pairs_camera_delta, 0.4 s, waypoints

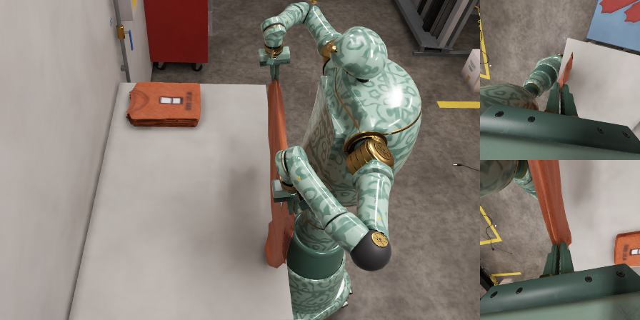R 134 -316 1742, 9 66 75, -100 9 4, 4. L 155 145 1329, 10 66 74, -99 10 5, 5. Base. Camera 1563, 5 -67 -75

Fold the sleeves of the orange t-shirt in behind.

R: position x=-3 y=+2 z=+1 rotation rx=+0.1 ry=+0.0 rz=-0.1 grip=-4 | L: position x=-3 y=+2 z=+1 rotation rx=-0.1 ry=+0.0 rz=+0.0 grip=+2
